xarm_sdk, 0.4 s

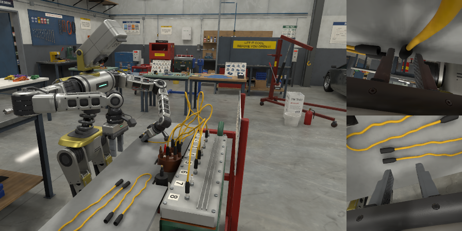R 381 -361 197, 0 0 -100, -6 -100 0, 39. L 274 187 23, -70 22 -68, -30 -96 0, 32. Base. Camera 830 -1159 610, -26 92 -28, 96 27 2
right.set_servo_cartesian([381.1, -361.4, 197.0, 179.9, -0.1, -3.7])
right.set_gripper_position(300)
left.set_servo_cartesian([274.1, 187.4, 23.1, -179.8, 46.8, -17.1])
left.set_gripper_position(250)
base.move(0.0, 0.0, 0.0)

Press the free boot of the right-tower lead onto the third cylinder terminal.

right.set_servo_cartesian([381.2, -361.6, 196.9, 179.9, -0.1, -3.7])
left.set_servo_cartesian([273.7, 187.4, 16.5, -179.8, 46.7, -17.1])
base.move(-0.2, 0.0, 0.0)
